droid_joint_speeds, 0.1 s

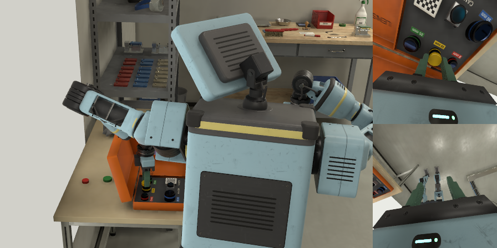R joints 90 34 -61 119 -85 115 -96, 354 -141 298, 0 0 -100, 1 -100 0, 58. L joints -35 108 10 127 -102 54 -15, 285 401 69, -1 1 -100, -90 -43 0, 32. Torso joints 513. Base. Camera -1269 -52 1052, 89 17 -41, 20 -98 3

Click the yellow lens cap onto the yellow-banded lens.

[0.00, 0.00, 0.00, 0.00, 0.00, 0.00, 0.00, 0.47, -0.10, 0.04, 0.04, -0.04, -0.02, -0.06, 0.02, 0.77, 0.000, 0.000, 0.000, 0.00]
